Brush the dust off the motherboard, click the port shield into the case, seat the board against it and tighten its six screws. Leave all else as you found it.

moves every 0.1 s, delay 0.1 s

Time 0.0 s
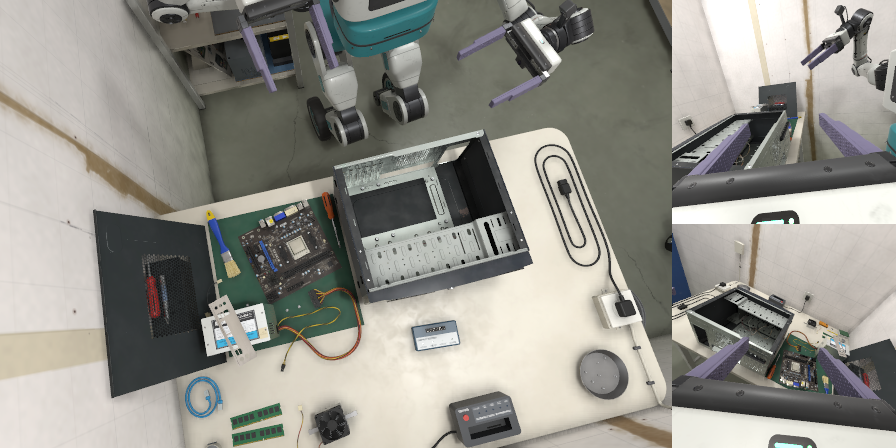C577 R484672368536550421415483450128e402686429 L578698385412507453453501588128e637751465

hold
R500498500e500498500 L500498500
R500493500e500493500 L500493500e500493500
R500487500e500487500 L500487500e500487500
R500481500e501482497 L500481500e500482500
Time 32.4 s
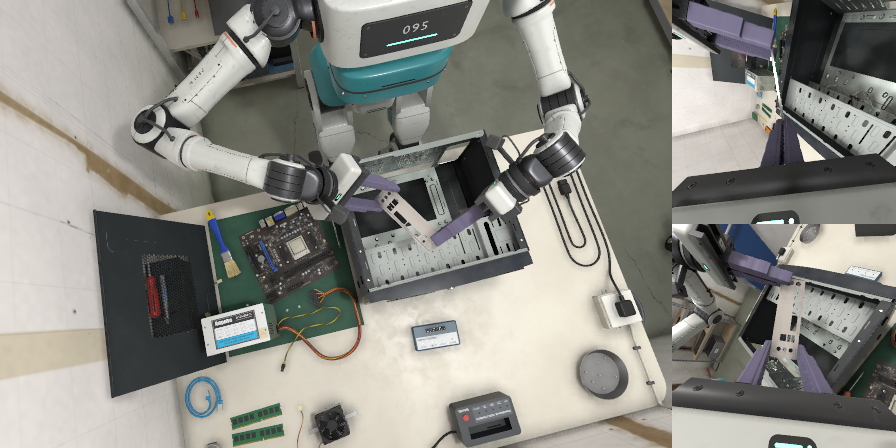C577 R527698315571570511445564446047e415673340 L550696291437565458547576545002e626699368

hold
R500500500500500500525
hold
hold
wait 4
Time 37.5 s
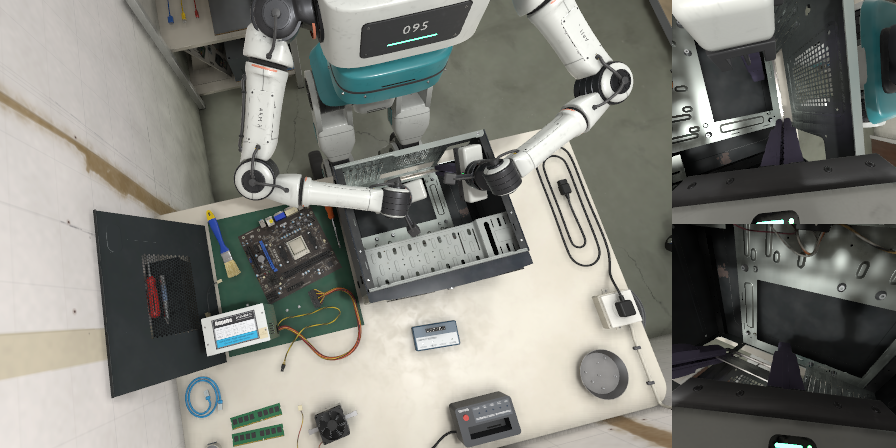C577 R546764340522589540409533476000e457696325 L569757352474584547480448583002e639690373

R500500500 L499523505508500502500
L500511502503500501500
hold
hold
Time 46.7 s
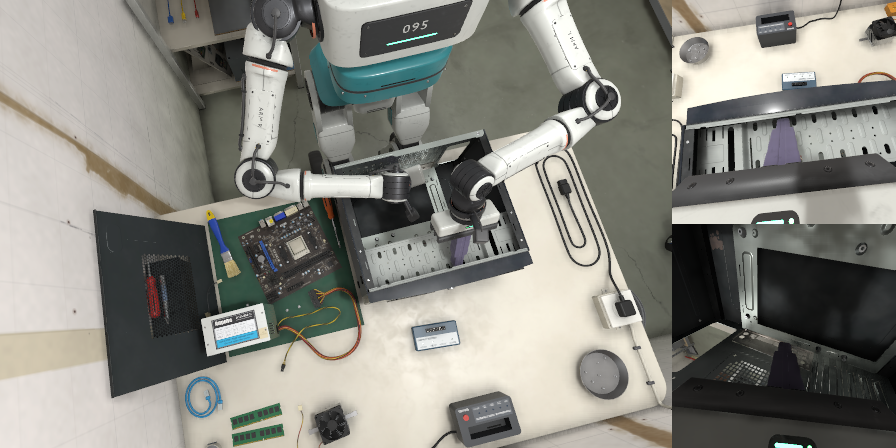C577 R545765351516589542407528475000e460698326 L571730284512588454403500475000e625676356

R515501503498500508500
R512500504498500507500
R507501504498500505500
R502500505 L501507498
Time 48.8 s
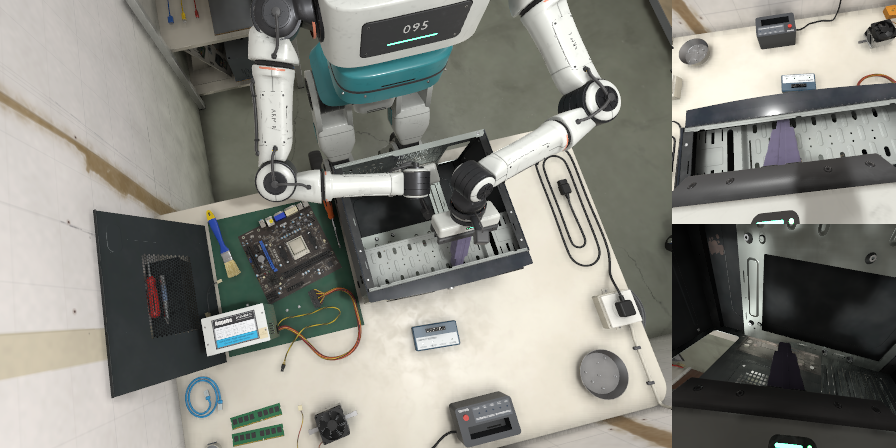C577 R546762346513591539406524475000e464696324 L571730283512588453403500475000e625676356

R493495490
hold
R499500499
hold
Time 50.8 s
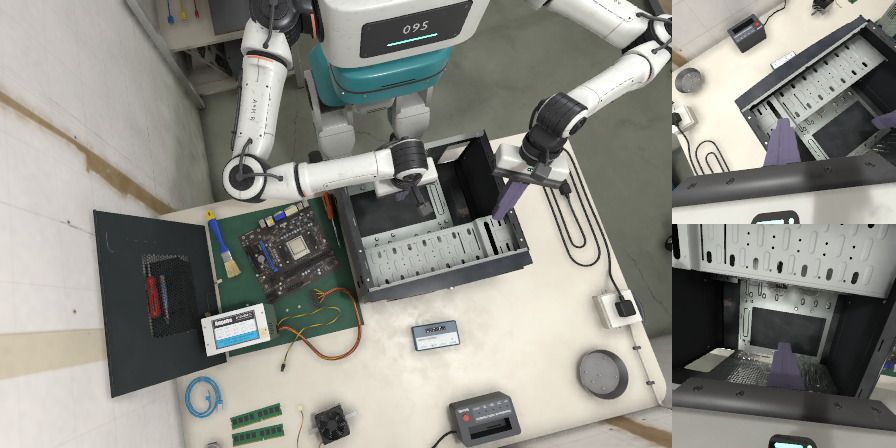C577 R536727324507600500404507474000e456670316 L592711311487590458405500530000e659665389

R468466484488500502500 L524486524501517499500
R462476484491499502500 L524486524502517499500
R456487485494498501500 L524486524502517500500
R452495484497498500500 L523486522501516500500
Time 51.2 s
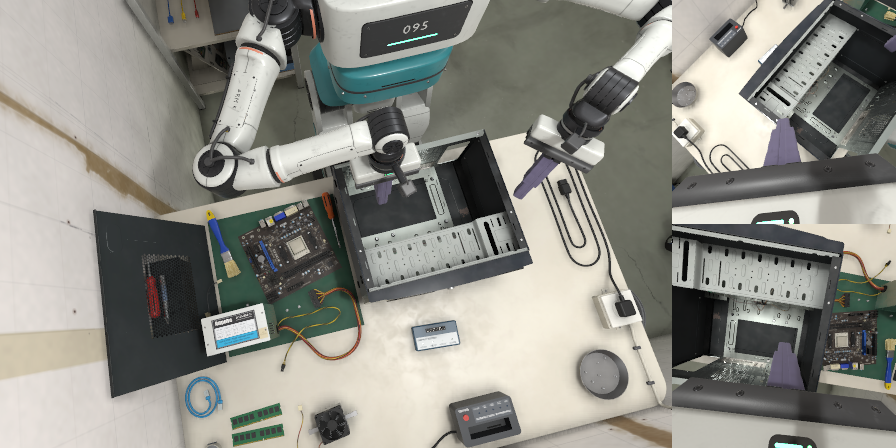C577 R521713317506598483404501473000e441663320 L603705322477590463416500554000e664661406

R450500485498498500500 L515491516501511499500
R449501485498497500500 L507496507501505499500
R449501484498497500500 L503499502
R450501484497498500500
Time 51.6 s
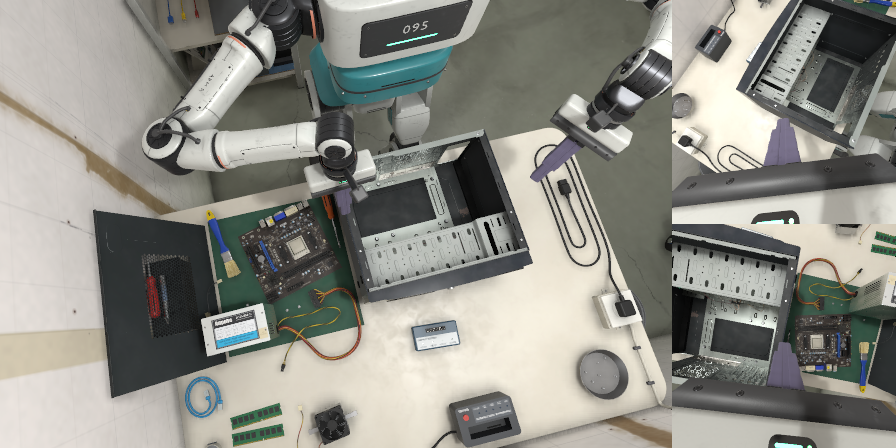C577 R498713310507598479405501469000e418662335 L608701327472591468424500565000e665660411

R454505486498498500500
R459513489499497500540
R469526493499497500540
R479538498500496500540
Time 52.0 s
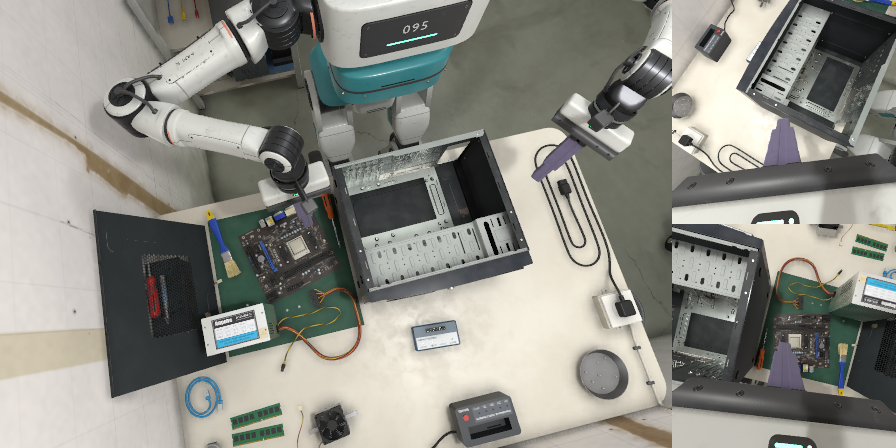C577 R479717304509597477406500466000e404661352 L608701327473591468424500565000e665660411

R486547501501496501540
R489551502501496501540
R490552503501496501540
R489552503501496501540
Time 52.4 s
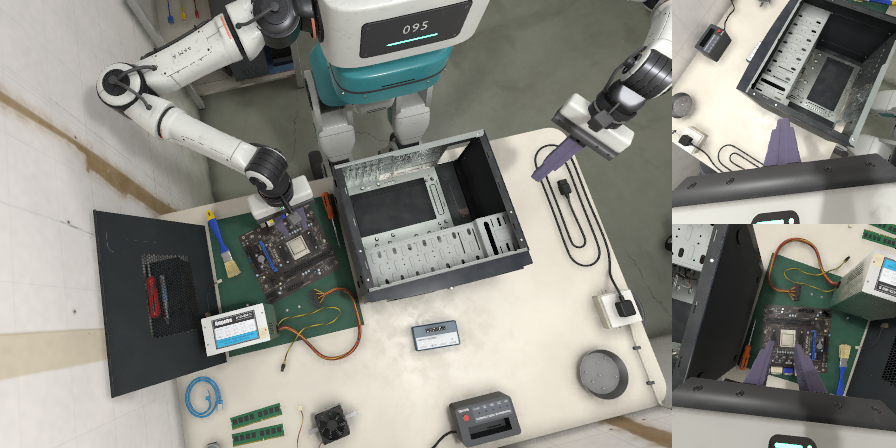C577 R473738305509597479409500460055e402664356 L608701327473591468424500565000e665660411

R490552503501496500540e502507499
R491549503501496500540
R494532501500498500523
R497515501500499500500
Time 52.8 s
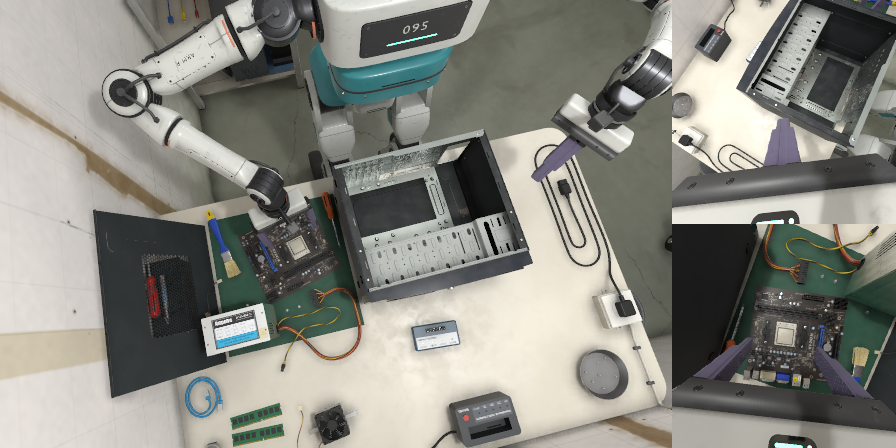C577 R469760306510598482411500454127e403667356 L608701327473591468424500565000e665660411

R499504500
R500501500
hold
hold
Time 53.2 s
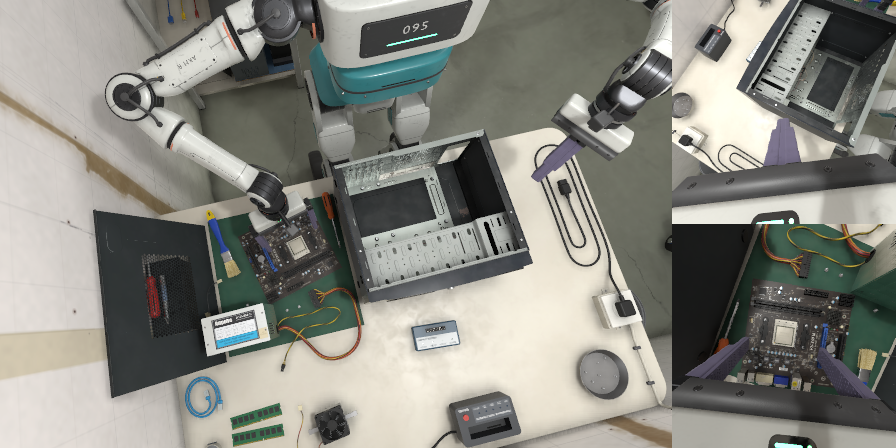C577 R469762306510598482411500454127e403668356 L608701327473591468424500565000e665660411

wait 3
R504507494
R507514488
R507516489
R505514492
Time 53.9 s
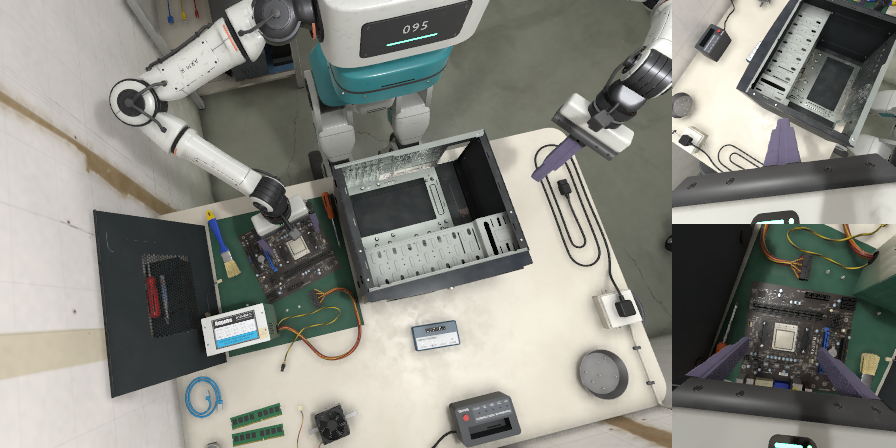C577 R470766303510598482411500454127e406671352 L608701327473591468424500565000e665660411

R503512495
R502511497
R501508499
hold
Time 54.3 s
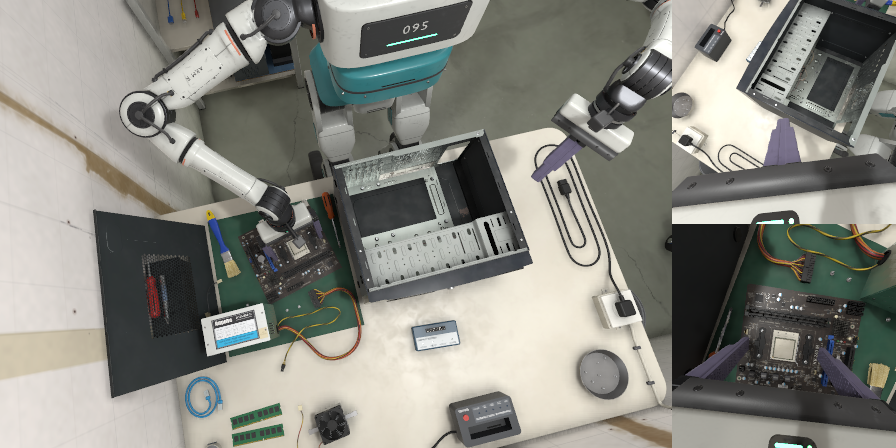C577 R472771301510598482411500454127e408674350 L608701327473591468424500565000e665660411

R500501500
hold
R500500500500500500475
hold
hold
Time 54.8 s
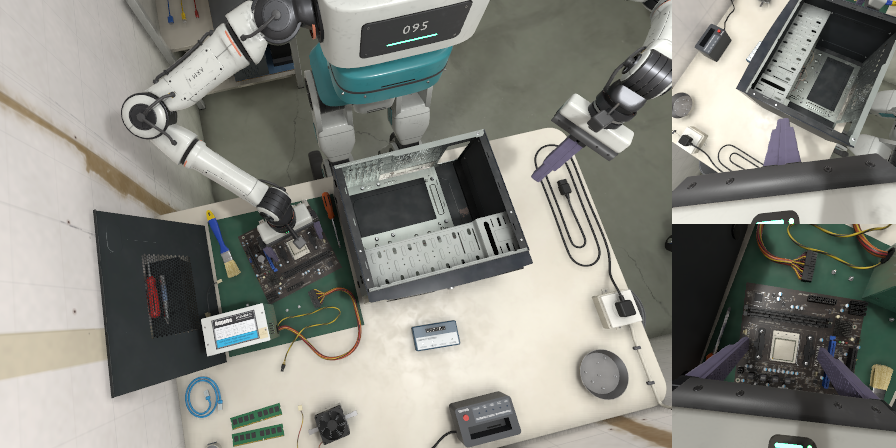C577 R472772301510598482411500454127e408674350 L608701327473591468424500565000e665660411

hold
hold
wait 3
R500477502
R499454503
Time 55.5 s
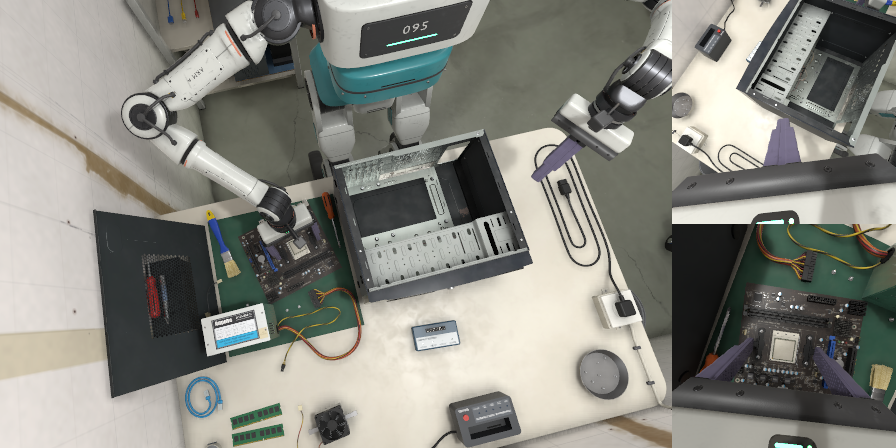C577 R472771301510598482411500454112e407672351 L608701327473591468424500565000e665660411

R498444502
R499444503
R500444502
R500444500
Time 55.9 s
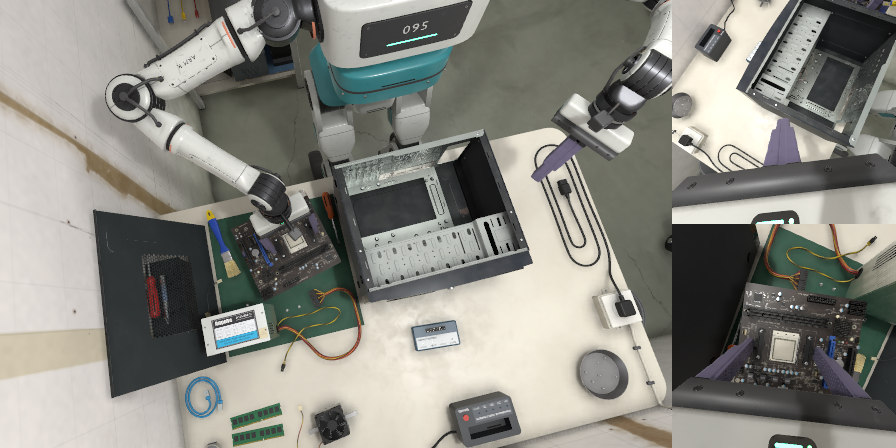C577 R471744303510598482411501454112e403664355 L608701327473591468424500565000e665660411

R500445499
R500445498
R502447499
R506451501500500501500e504491490
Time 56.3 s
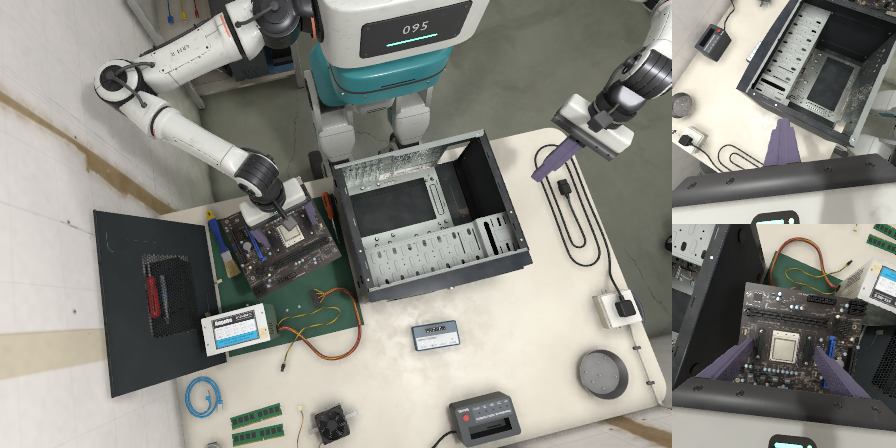C577 R471724302510598482411501454112e402660356 L608701327473591468424500565000e665660411

R519465506501501501500e511495479
R533480512502503501500e518500469
R543490516502503501500e527503461
R548494518502503501500e533503458
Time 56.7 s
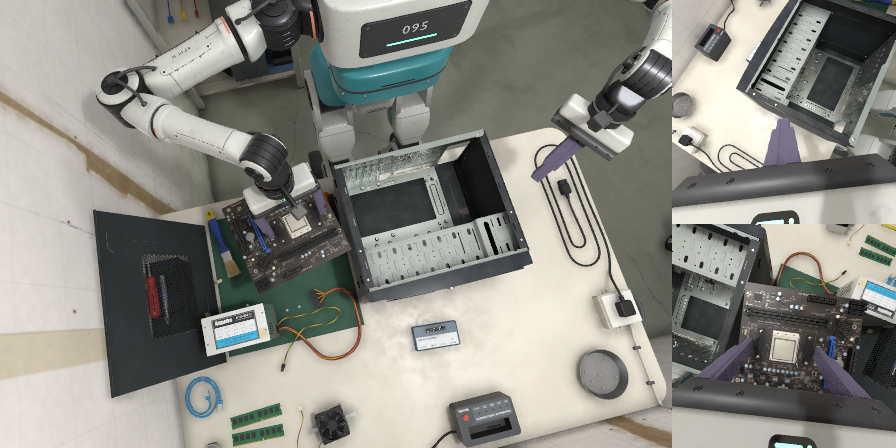C577 R482711306508598484410501457112e410660344 L608701327473591468424500565000e665660411

R549497520503503501500e538504458 L500500500
R549497520503503501500e543500460
R549497519503503501500
R549497519503503501500
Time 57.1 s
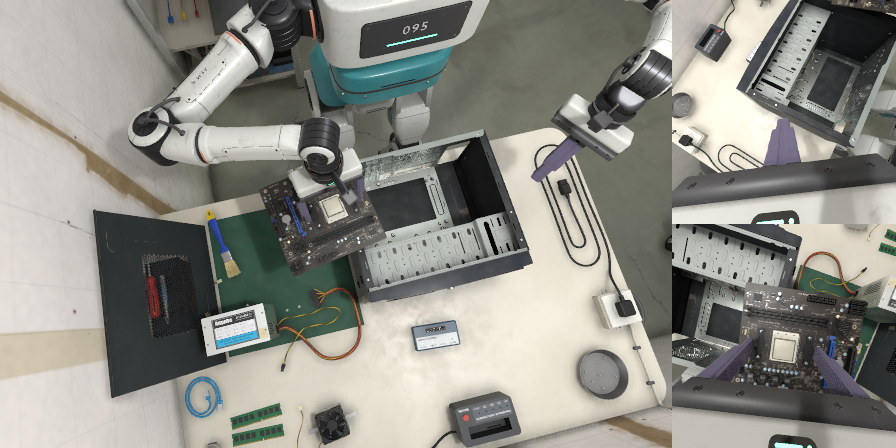C577 R506710316505599488407501463112e429660326 L608701327473591468424500565000e665660411

R549497520503504501500
R549497520503504501500e553485476
R549497520502503501500e552484482
R549496520502503501500e555489487
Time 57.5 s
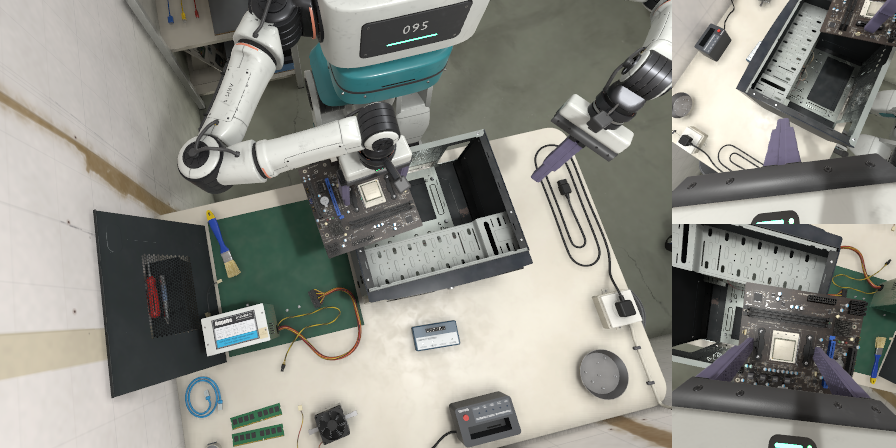C577 R525710324503600492405500468112e453656315 L608701327473591468424500565000e665660411

R549497520503503500500
R548497519503503500500
R542500516504503501500
R533505512507502502500
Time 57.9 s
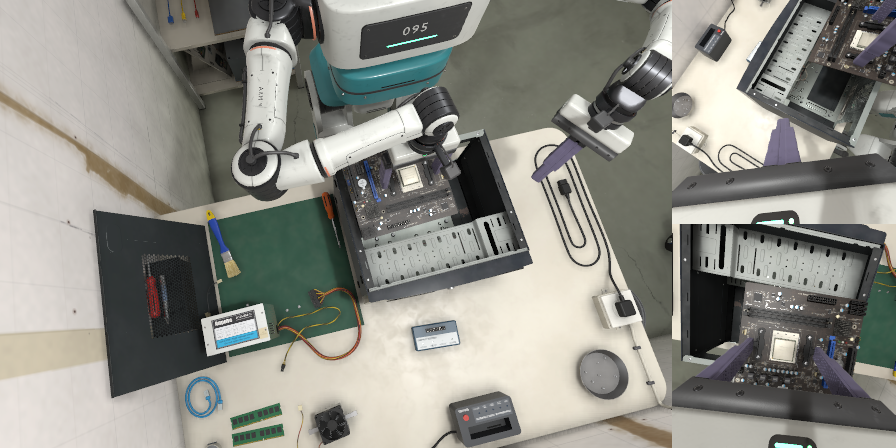C577 R546709332501600496404500473112e477655313 L608701327473591468424500565000e665660410

R520513505510501502500
R508519499513501503500
R502522496515500503500
R500520496514500503500
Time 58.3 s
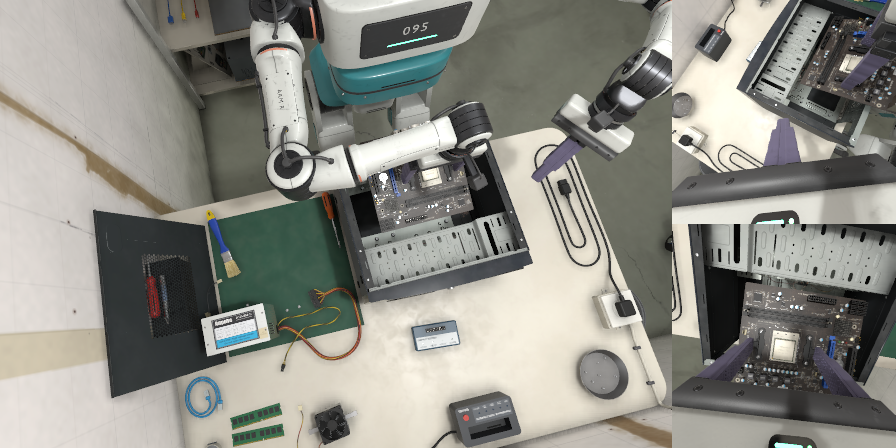C577 R554717334496599516403501474112e482661314 L608701327473591468424500565000e665660411

R500512497508500502500
hold
hold
R499498500500500501500
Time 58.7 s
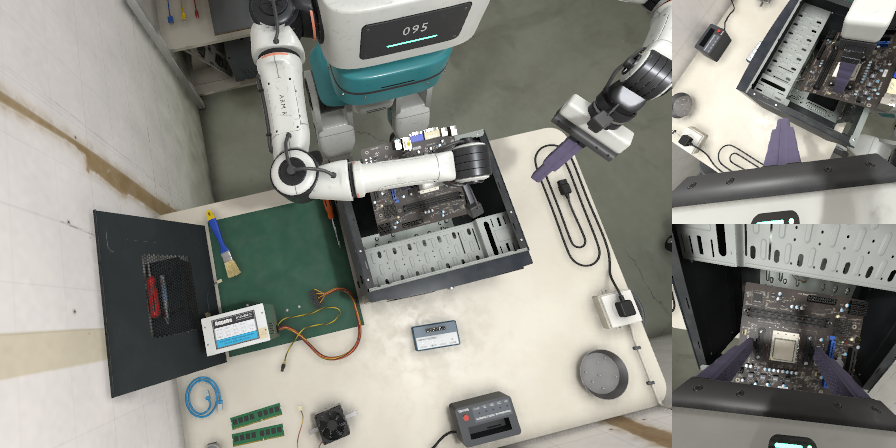C577 R554721333495597523403501474112e483664314 L608701327473591468424500565000e665660411

hold
R500500500501500501500
R501508498506500502500
R501518496511500504500
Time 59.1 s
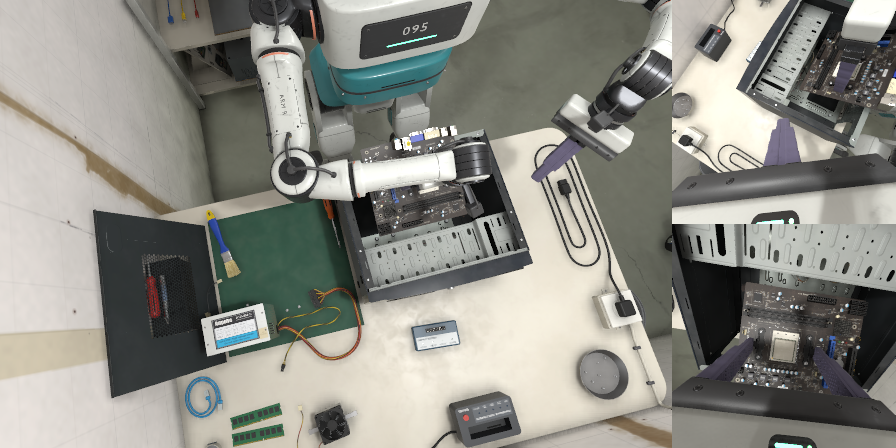C577 R554721333494597524403501474112e483666315 L608701327473591468424500565000e665660411

R501523494512500504500
R502524493510501503500
R502524493509501503500
R501524493508500502500
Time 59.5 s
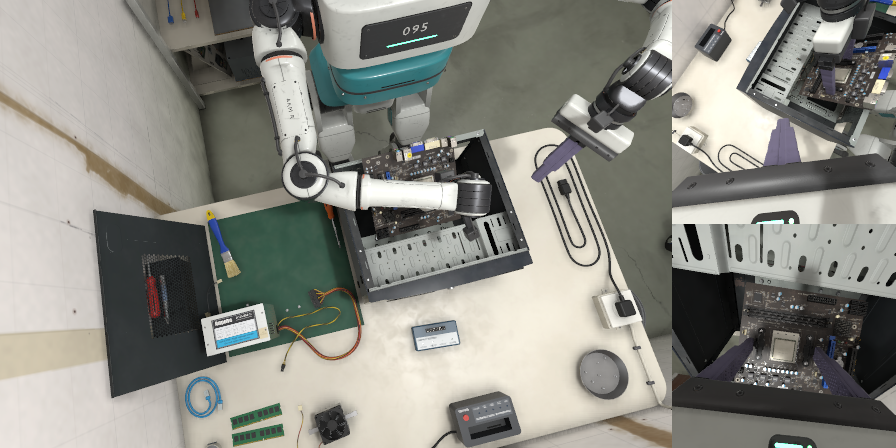C577 R554732330489591541403500475112e489673317 L608701327473591468424500565000e665660411

R501524494506500502500
R501525496
R501525498499500500500
R500523499495500499500
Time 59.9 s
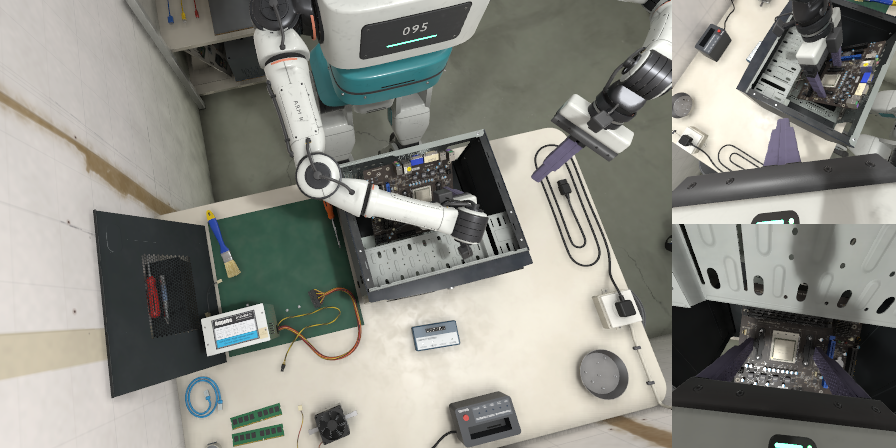C577 R555745328488588547403500475112e492678319 L608701327473591468424500565000e665660411

R499519499492500498500
R500515499490500498500
R501513499489500498500
R501511498488500498500
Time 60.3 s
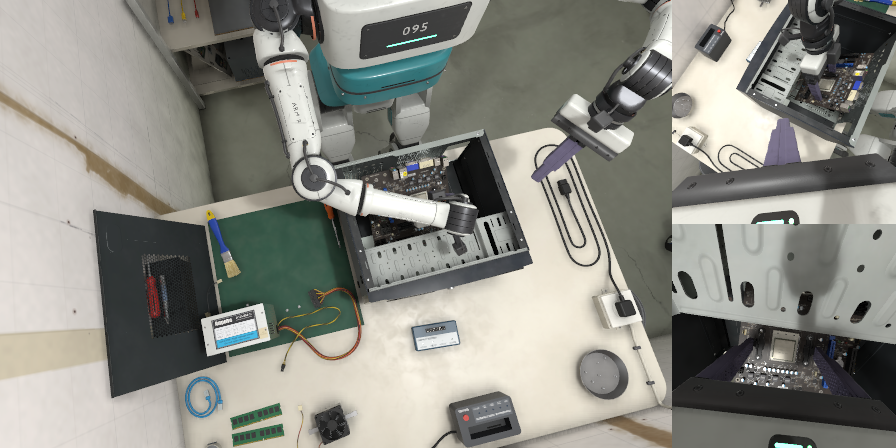C577 R555753328491593535403500475112e488680319 L608701327473591468424500565000e665661411

R500510496489500497500
R500509495489500497500
R501508496489500498500
R501508497489500498500
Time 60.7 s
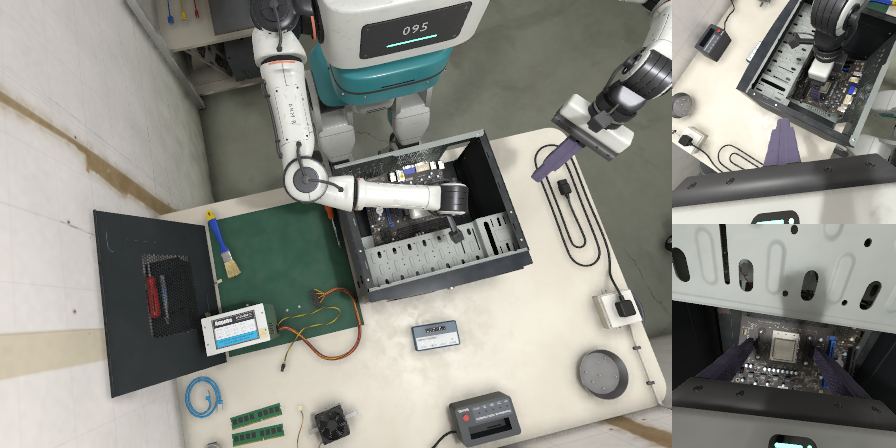C577 R555758326496598517403500475112e484680318 L608701327473591468424500565000e665661411

R500508497489500498500
R500509497489500498500
R500509498489500498500
R500508499489500498500
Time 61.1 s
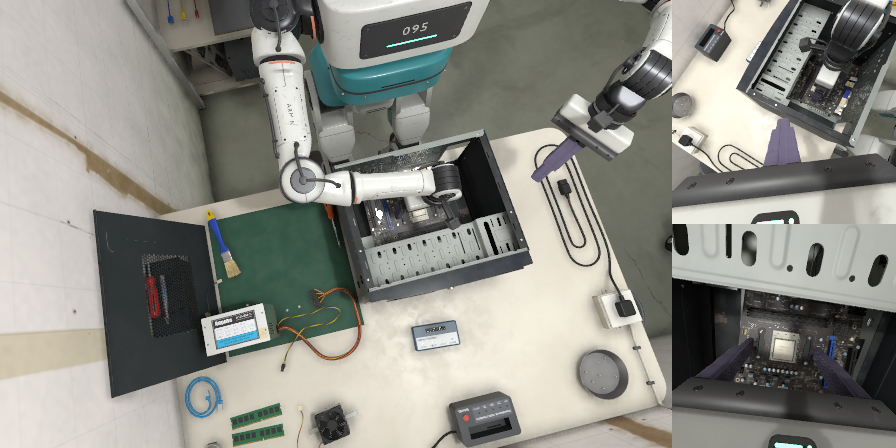C577 R556762324500600499403500475112e482681318 L608701327473591468424500565000e665661411

R500508499489500497500
R500508500489500497500
R500505501493500499500
R500501502497499500500
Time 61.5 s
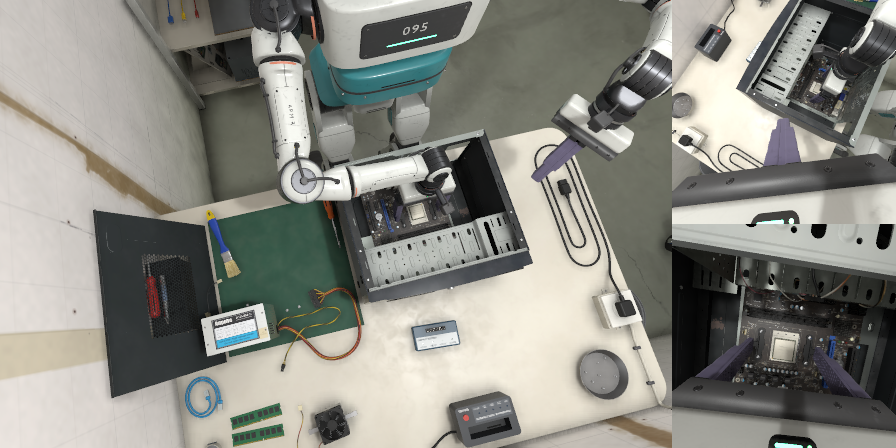C577 R556766324505598482403501475112e482682318 L608701327473591468424500565000e665661411

hold
hold
hold
hold
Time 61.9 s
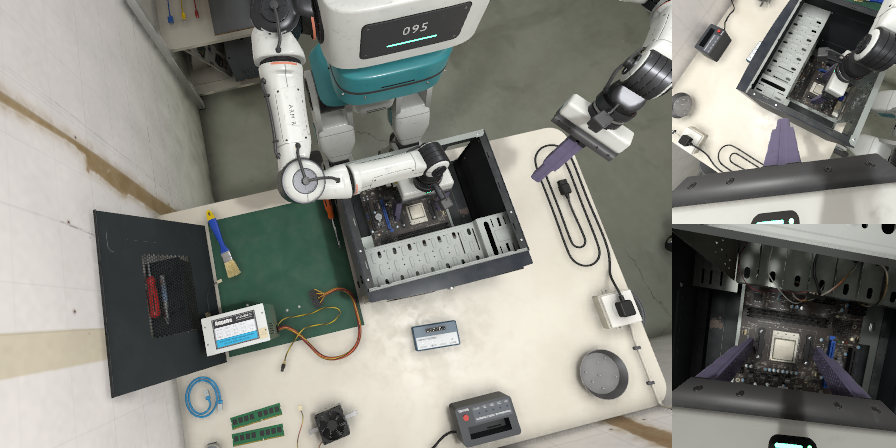C577 R556767324505598481403500474112e482682318 L608701327473591468424500565000e665661411

hold
hold
hold
R500498500499500500500
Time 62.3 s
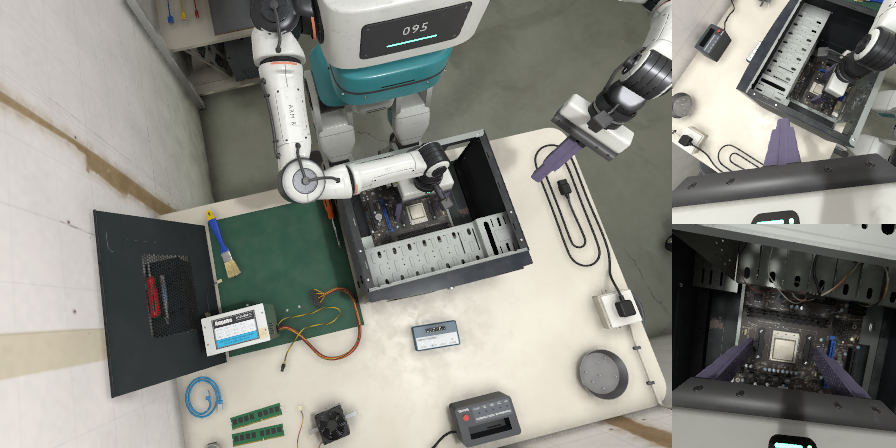C577 R556767324505598481403500474112e482682318 L608701327473591468424500565000e665661411

hold
R500498501501500500500
R499498503
R499499504
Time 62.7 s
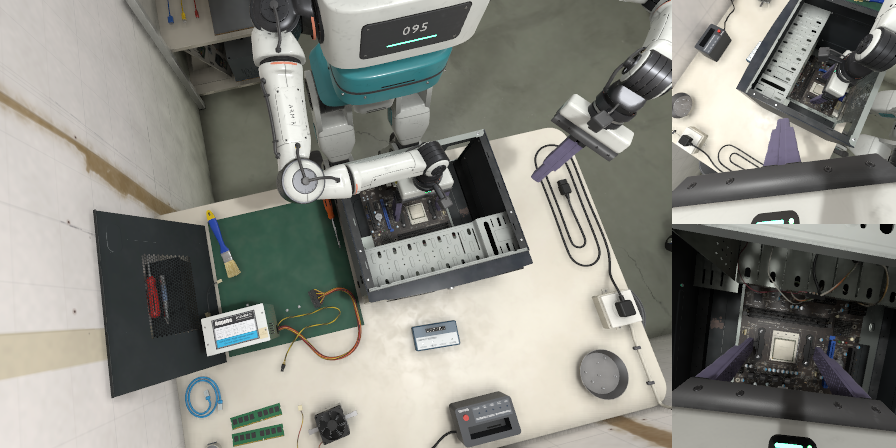C577 R556766325506598481403501474112e481682318 L608701327473591468424500565000e665661411

R499500504
R499500502
R500501501
R500502501
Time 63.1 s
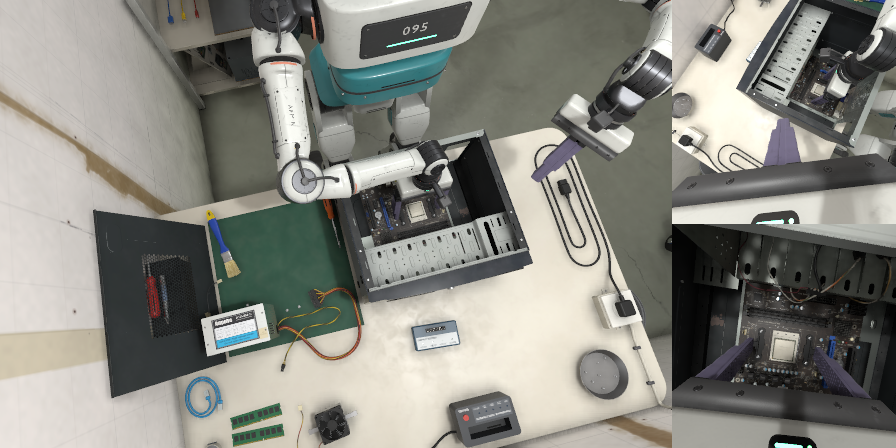C577 R556767326506598481403501474112e482683318 L608701327473591468424500565000e665661411

hold
hold
R500500500
hold
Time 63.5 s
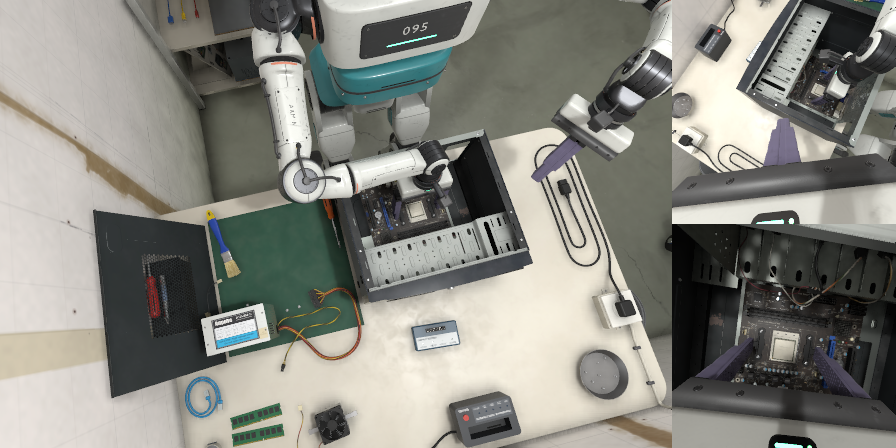C577 R556768326505598481403500474112e482683318 L608701327473591468424500565000e665660411

hold
R499500501
R499499502
R499499503
R499499503500501500500
hold
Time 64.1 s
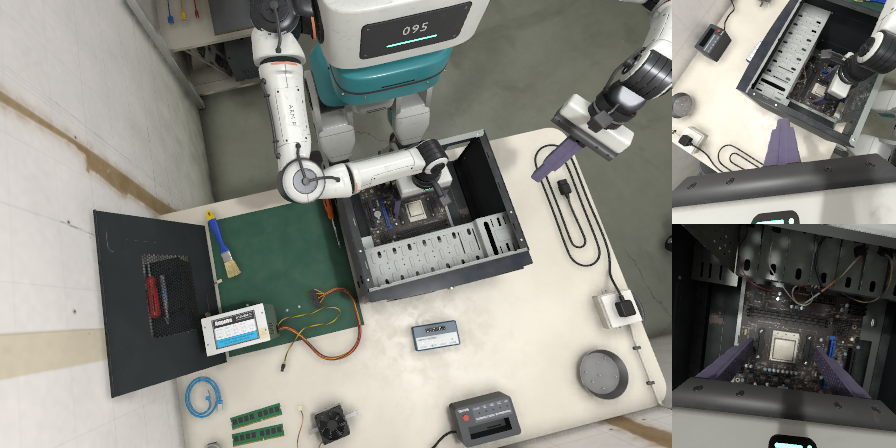C577 R555768327505598481403500475112e482683319 L608701327473591468424500565000e665661411

R500499502
R499499503
R499499504
R499499503
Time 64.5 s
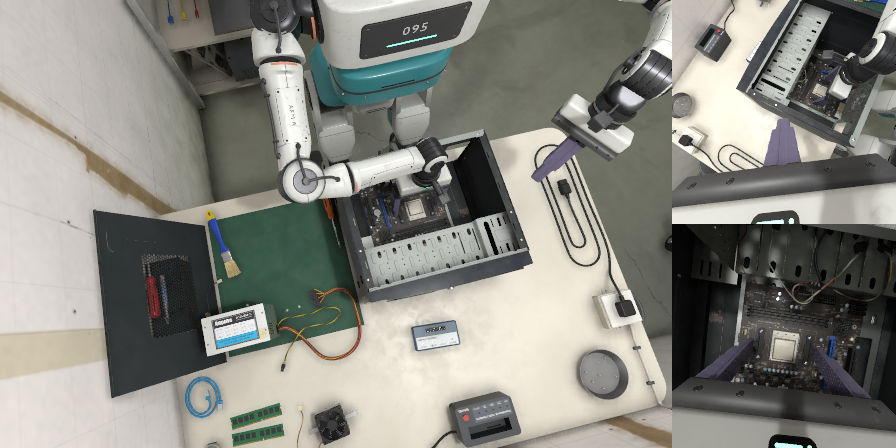C577 R555768328505598481403500475112e482684319 L608701327473591468424500565000e665661411

R500499503
hold
hold
hold
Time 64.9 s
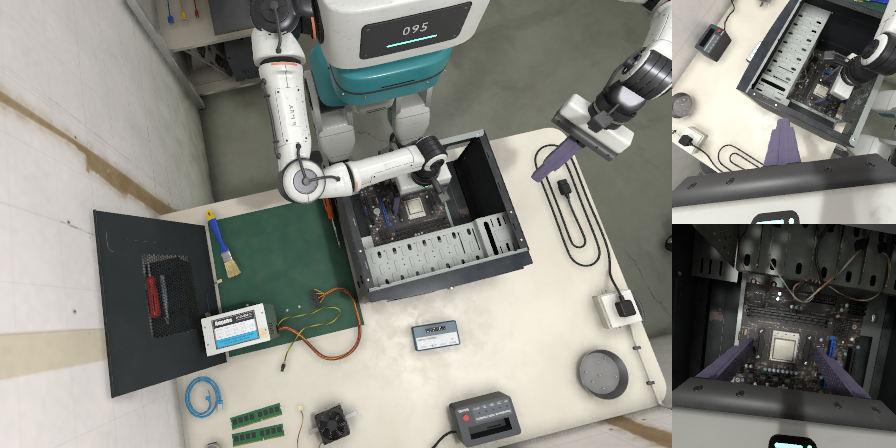C577 R555768329505598481403500475112e482684319 L608701327473591468424500565000e665661411

R500499501500500500516
R500501501
hold
hold
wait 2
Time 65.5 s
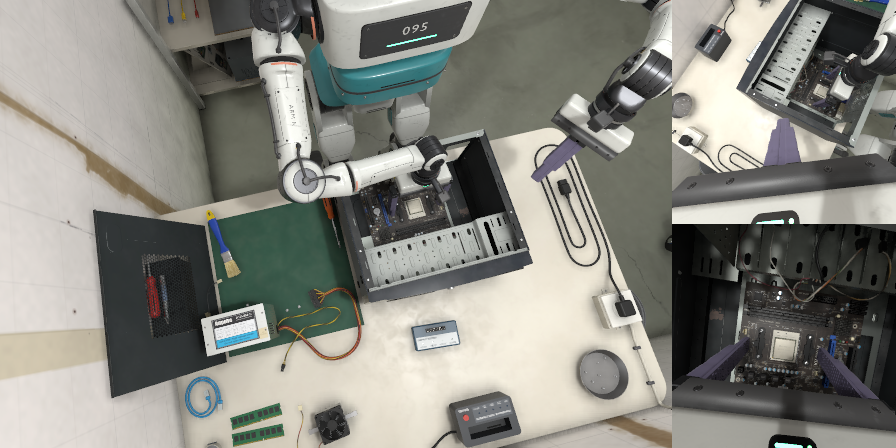C577 R555768329505598481403500475128e482684319 L608701327473591468424500565000e665661411

hold
R500495499
R500487499
R500482499
R500481499
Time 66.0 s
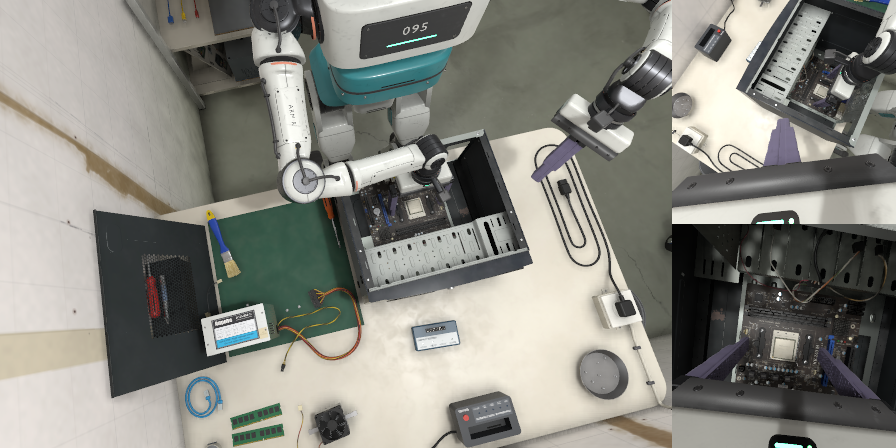C577 R555764329505598481403500475128e482682318 L608701327473591468424500565000e665661411

R500486500
R500492500
hold
R500499499
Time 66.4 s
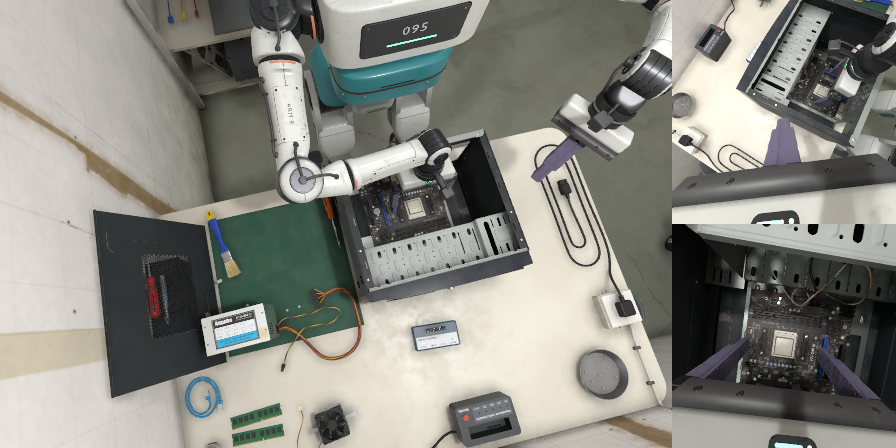C577 R555759329505598481403500475128e481680317 L608701327473591468424500565000e665661411

hold
R500500500
hold
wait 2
R491480497502497501460
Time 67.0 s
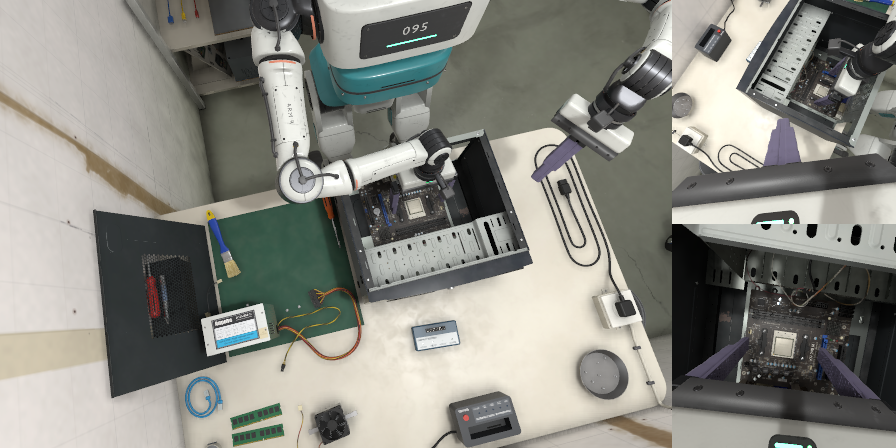C577 R555759328505598481403500475128e481680317 L608701327473591468424500565000e665661411

R483461493503494501460
R482454492502492500460
R485457493501490500500
R490459493498488499500
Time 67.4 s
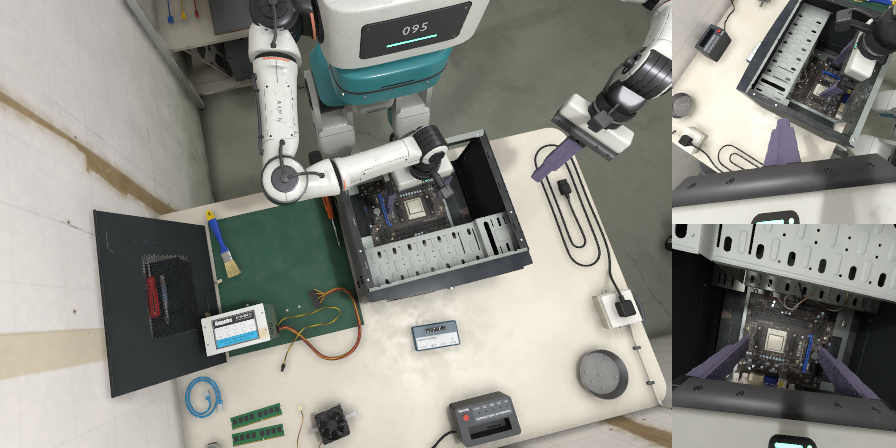C577 R548743326507598484406501465117e471669314 L608701327473591468424500565000e665661411

R494460493496486498460
R497461494495485497460e485474499
R498463494494485496460
R499465495493485495460
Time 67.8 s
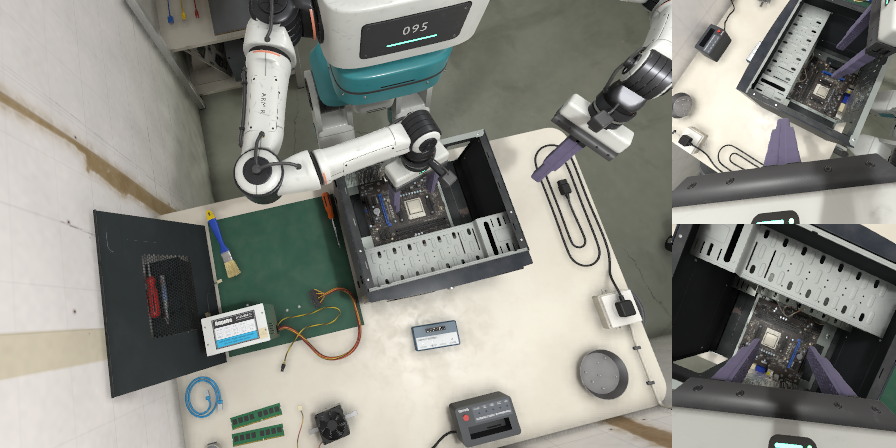C577 R546725323515597480416502446088e464659314 L608701327473591468424500565000e665660411

R499468495494485495500
R500472494494486494460
R502478494495487491469
R503484493496488489500
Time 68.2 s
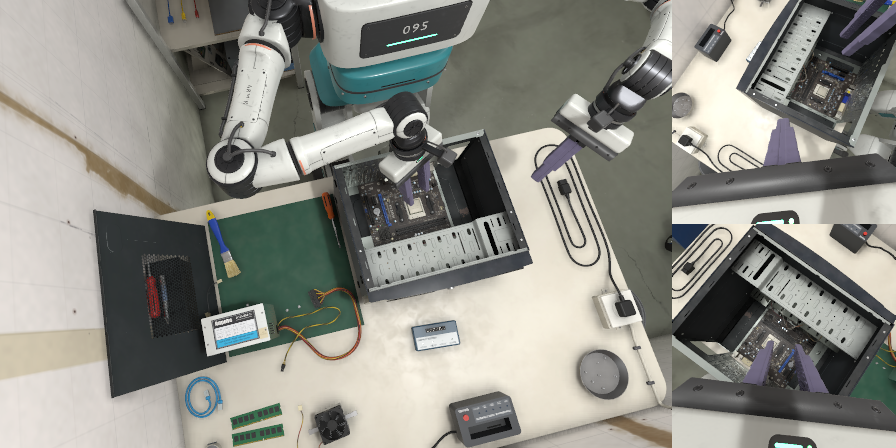C577 R546711320531592476432504427018e453655315 L608701327473591468424500565000e665660411

R503489493496488488500
R503491494496488487500
R503491494497489487500
R504491495497489487500
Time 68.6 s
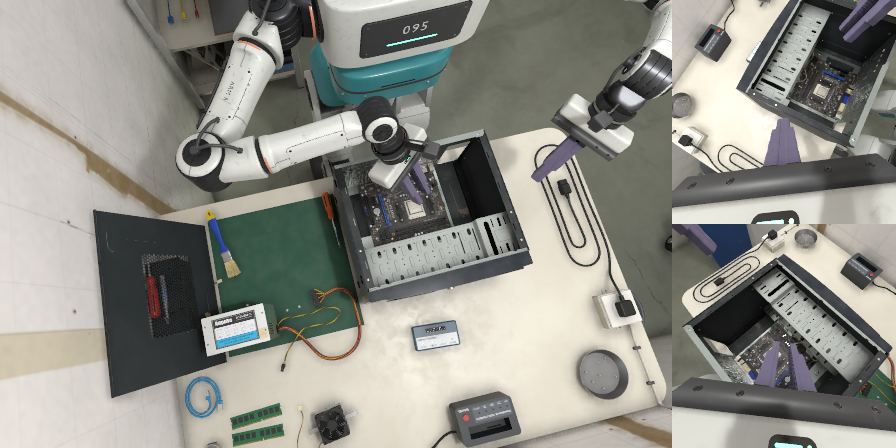C577 R547707318549584477446510417018e439659320 L608701327473591468424500565000e665660411

R504491495496489487500
R503491495496489487500
R503490495497489487500
R502490495497489487500
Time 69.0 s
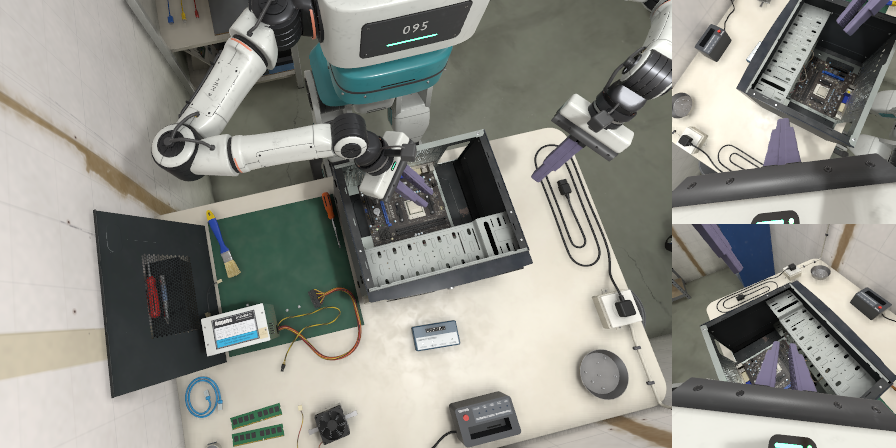C577 R549703316568571483463514408018e427664327 L608701327473591468424500565000e665660411

R502490495496488486500
R502490495496488486500
R502490495497489487500
R502490495496489487500
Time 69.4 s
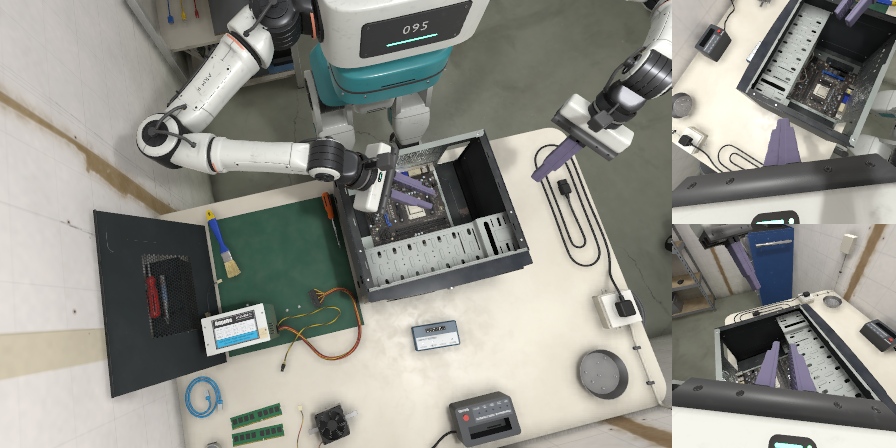C577 R550698314583555494483515403018e420667334 L608701327473591468424500565000e665660411

R502490496496489487500
R501490496496489487500
R501490496496488487500
R501490496496488487500
